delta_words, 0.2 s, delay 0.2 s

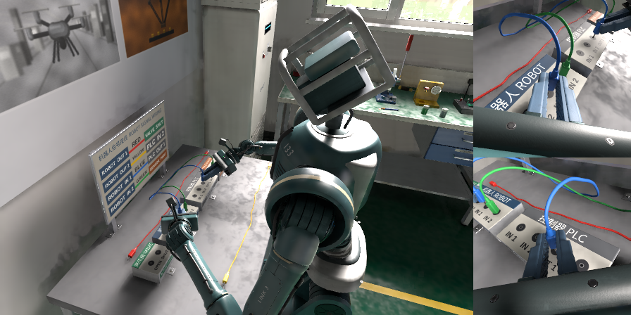R -94 744 987, -79 43 -42, -48 -2 88, 12. L -162 744 772, -16 40 90, 98 -1 18, 12. Base. Camera 1624, 2 55 84, 100 -5 0

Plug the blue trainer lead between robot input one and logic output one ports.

R right 1 down 16 close 12 L down 16 tipaway 0 close 12 B500500500
